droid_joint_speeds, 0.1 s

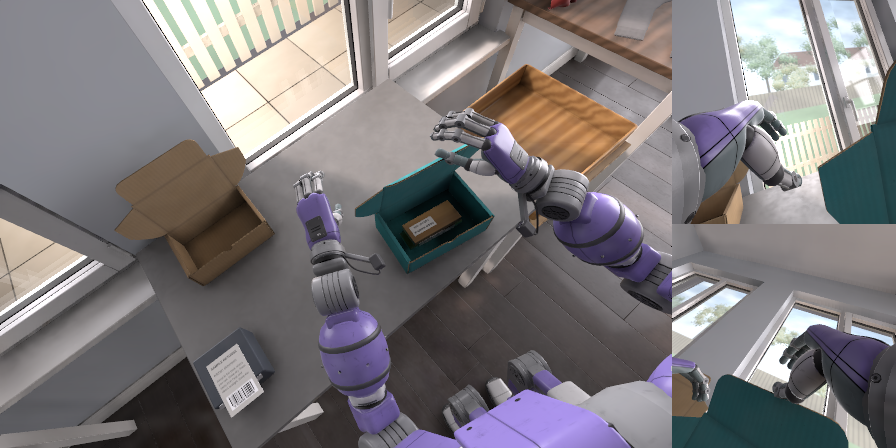R joints 42 18 -23 127 22 -14 4, 520 1 302, 78 58 -21, 17 13 98, 32, tips 15 29 123, 21 76 126, 4 76 125, -13 77 121. L joints 39 24 0 115 34 -34 16, 607 201 196, 71 -40 -58, -67 -12 -73, 65, tips 15 -7 125, 21 -87 125, 4 -87 125, -13 -87 121. Torso joints 388. Base. Camera 229 276 795, 45 -8 -89, -44 -89 -14

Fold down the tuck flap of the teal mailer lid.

[-0.20, 0.06, -0.03, 0.02, -0.04, 0.20, -0.04, 0.38, 0.002, -0.023, -0.002, 0.000, 0.000, 0.000, 0.000, 0.000, 0.000, 0.000, 0.000, 0.000, -0.03, -0.01, 0.02, 0.06, -0.02, -0.02, 0.01, 0.32, 0.000, 0.000, 0.000, 0.000, 0.000, 0.000, 0.000, 0.000, 0.000, 0.000, 0.000, 0.000, 0.000, 0.000, 0.000, 0.00]
